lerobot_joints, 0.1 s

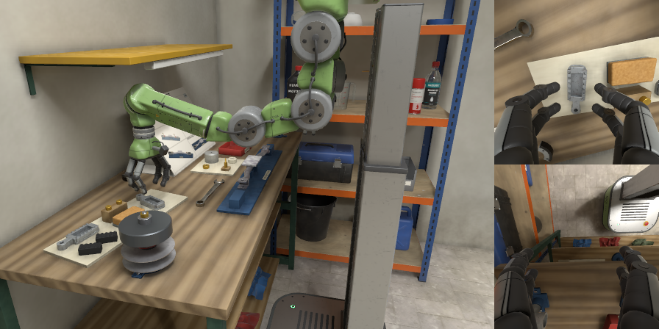R joints 80 -43 85 67 125 142 -45, 137 -518 83, 0 0 -100, 0 100 0, 126, tips 18 -74 147, 18 74 147, -18 74 147, -18 -74 147. L joints 4 0 59 48 127 138 10, 546 226 76, 0 0 -100, 40 92 0, 52, tips 18 34 147, 18 -33 146, -18 -34 146, -18 34 147. Torso joints 754. Base. Camera 12 1120 505, 24 -91 -35, -97 -25 -1
{"right_j1.pos": 80.2, "right_j2.pos": -42.7, "right_j3.pos": 85.0, "right_j4.pos": 67.3, "right_j5.pos": 125.1, "right_j6.pos": 141.6, "right_j7.pos": -45.3, "right_grip.pos": 100, "right_thumb_x.pos": 18.5, "right_thumb_y.pos": -73.8, "right_thumb_z.pos": 146.7, "right_index_x.pos": 18.4, "right_index_y.pos": 73.7, "right_index_z.pos": 146.7, "right_middle_x.pos": -18.4, "right_middle_y.pos": 73.7, "right_middle_z.pos": 146.7, "right_ring_x.pos": -18.4, "right_ring_y.pos": -73.7, "right_ring_z.pos": 146.7, "left_j1.pos": 3.5, "left_j2.pos": 0.4, "left_j3.pos": 59.2, "left_j4.pos": 48.5, "left_j5.pos": 127.4, "left_j6.pos": 138.1, "left_j7.pos": 10.4, "left_grip.pos": 41, "left_thumb_x.pos": 18.4, "left_thumb_y.pos": 34.3, "left_thumb_z.pos": 146.7, "left_index_x.pos": 18.4, "left_index_y.pos": -33.3, "left_index_z.pos": 146.4, "left_middle_x.pos": -18.4, "left_middle_y.pos": -33.5, "left_middle_z.pos": 146.5, "left_ring_x.pos": -18.4, "left_ring_y.pos": 33.7, "left_ring_z.pos": 146.5, "t1.pos": 753.8, "forward.pos": 0.0, "left.pos": 0.0, "turn_left.pos": 0.0}

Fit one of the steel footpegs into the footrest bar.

{"right_j1.pos": 80.2, "right_j2.pos": -42.7, "right_j3.pos": 85.0, "right_j4.pos": 67.3, "right_j5.pos": 125.1, "right_j6.pos": 141.6, "right_j7.pos": -45.3, "right_grip.pos": 100, "right_thumb_x.pos": 18.5, "right_thumb_y.pos": -73.8, "right_thumb_z.pos": 146.7, "right_index_x.pos": 18.4, "right_index_y.pos": 73.6, "right_index_z.pos": 146.7, "right_middle_x.pos": -18.4, "right_middle_y.pos": 73.6, "right_middle_z.pos": 146.7, "right_ring_x.pos": -18.4, "right_ring_y.pos": -73.6, "right_ring_z.pos": 146.7, "left_j1.pos": 3.5, "left_j2.pos": 0.4, "left_j3.pos": 59.2, "left_j4.pos": 48.5, "left_j5.pos": 127.4, "left_j6.pos": 138.0, "left_j7.pos": 10.4, "left_grip.pos": 14, "left_thumb_x.pos": 18.4, "left_thumb_y.pos": 15.3, "left_thumb_z.pos": 141.7, "left_index_x.pos": 18.4, "left_index_y.pos": -5.3, "left_index_z.pos": 138.4, "left_middle_x.pos": -18.4, "left_middle_y.pos": -5.5, "left_middle_z.pos": 138.5, "left_ring_x.pos": -18.4, "left_ring_y.pos": 5.7, "left_ring_z.pos": 138.5, "t1.pos": 753.8, "forward.pos": 0.0, "left.pos": 0.1, "turn_left.pos": 0.0}
